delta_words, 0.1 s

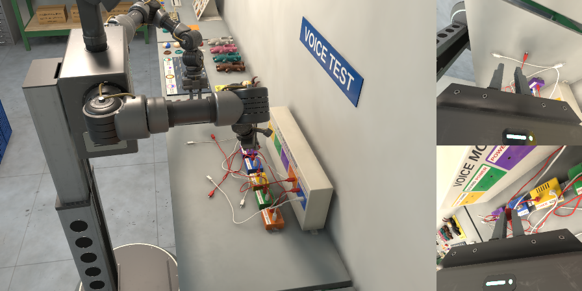R 152 928 1226, 35 84 41, -8 46 -88, 12. L -97 933 1539, 5 94 -34, 97 3 24, 24. Base. Camera 1086, 0 60 80, 100 0 0

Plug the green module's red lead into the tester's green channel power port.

R right 41 down 17 away 19 tipaway 2 ccw 8 tipright 7 close 12 L down 1 B500500500
